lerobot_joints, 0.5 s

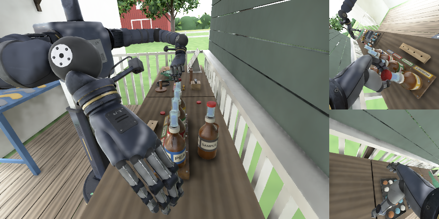R joints 91 65 -91 85 66 -62 44, 631 -440 347, 0 0 -100, 95 -30 0, 96, tips 15 -26 115, 21 120 115, 4 120 116, -13 121 113, -28 116 93. L joints 88 66 -93 108 117 -56 -65, 474 214 310, 16 -5 -99, 6 100 -4, 30, tips 15 -24 124, 24 -69 125, 6 -69 125, -10 -42 56, -22 -42 51. Torso joints 784. Base. Camera 752 -597 583, -37 80 -48, 92 39 -6
{"right_j1.pos": 91.2, "right_j2.pos": 64.7, "right_j3.pos": -90.5, "right_j4.pos": 85.5, "right_j5.pos": 65.6, "right_j6.pos": -62.2, "right_j7.pos": 44.5, "right_grip.pos": 100, "right_thumb_x.pos": 14.7, "right_thumb_y.pos": -25.9, "right_thumb_z.pos": 115.0, "right_index_x.pos": 21.2, "right_index_y.pos": 120.1, "right_index_z.pos": 115.0, "right_middle_x.pos": 3.9, "right_middle_y.pos": 120.2, "right_middle_z.pos": 116.5, "right_ring_x.pos": -12.6, "right_ring_y.pos": 121.0, "right_ring_z.pos": 112.9, "right_little_x.pos": -28.1, "right_little_y.pos": 116.0, "right_little_z.pos": 93.3, "left_j1.pos": 87.6, "left_j2.pos": 66.2, "left_j3.pos": -93.0, "left_j4.pos": 108.2, "left_j5.pos": 117.3, "left_j6.pos": -56.2, "left_j7.pos": -64.8, "left_grip.pos": 31, "left_thumb_x.pos": 15.2, "left_thumb_y.pos": -24.0, "left_thumb_z.pos": 124.1, "left_index_x.pos": 23.5, "left_index_y.pos": -68.7, "left_index_z.pos": 125.4, "left_middle_x.pos": 5.5, "left_middle_y.pos": -68.5, "left_middle_z.pos": 125.5, "left_ring_x.pos": -10.4, "left_ring_y.pos": -42.0, "left_ring_z.pos": 56.2, "left_little_x.pos": -22.1, "left_little_y.pos": -42.0, "left_little_z.pos": 51.0, "t1.pos": 784.3, "forward.pos": 0.0, "left.pos": 0.0, "turn_left.pos": 0.0}

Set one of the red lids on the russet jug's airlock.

{"right_j1.pos": 91.3, "right_j2.pos": 64.8, "right_j3.pos": -90.5, "right_j4.pos": 85.7, "right_j5.pos": 65.6, "right_j6.pos": -62.4, "right_j7.pos": 44.5, "right_grip.pos": 100, "right_thumb_x.pos": 14.7, "right_thumb_y.pos": -26.1, "right_thumb_z.pos": 114.9, "right_index_x.pos": 21.1, "right_index_y.pos": 120.1, "right_index_z.pos": 115.0, "right_middle_x.pos": 3.9, "right_middle_y.pos": 120.2, "right_middle_z.pos": 116.4, "right_ring_x.pos": -12.6, "right_ring_y.pos": 121.2, "right_ring_z.pos": 112.9, "right_little_x.pos": -28.3, "right_little_y.pos": 117.4, "right_little_z.pos": 92.5, "left_j1.pos": 88.2, "left_j2.pos": 60.7, "left_j3.pos": -94.3, "left_j4.pos": 99.7, "left_j5.pos": 123.6, "left_j6.pos": -64.7, "left_j7.pos": -64.0, "left_grip.pos": 16, "left_thumb_x.pos": 15.2, "left_thumb_y.pos": -49.0, "left_thumb_z.pos": 116.1, "left_index_x.pos": 21.5, "left_index_y.pos": -54.7, "left_index_z.pos": 121.4, "left_middle_x.pos": 6.2, "left_middle_y.pos": -54.9, "left_middle_z.pos": 120.1, "left_ring_x.pos": -10.6, "left_ring_y.pos": -42.2, "left_ring_z.pos": 56.0, "left_little_x.pos": -21.6, "left_little_y.pos": -41.6, "left_little_z.pos": 51.3, "t1.pos": 784.0, "forward.pos": 0.0, "left.pos": 0.0, "turn_left.pos": 0.0}
